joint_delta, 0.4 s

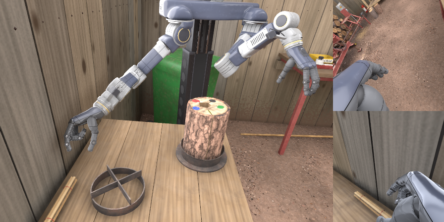R joints 81 49 -61 72 4 -48 90, 519 -679 143, 65 -16 -75, -1 -98 20, 29, tips 15 17 124, 15 77 125, 7 44 74, -10 40 66, -22 39 60. L joints -52 70 43 93 -57 -98 -8, 542 78 302, 0 0 -100, -99 -17 0, 96, tips 15 12 123, 21 -106 124, 4 -106 125, -13 -107 122, -28 -104 102. Torso joints 551. Base. Camera 1109 -599 586, -83 28 -48, 29 95 5

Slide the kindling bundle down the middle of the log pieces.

R369474563314242510793499t500500500i500500500m500500500r500500499l500500500 L499499500502500500500500 B500500500
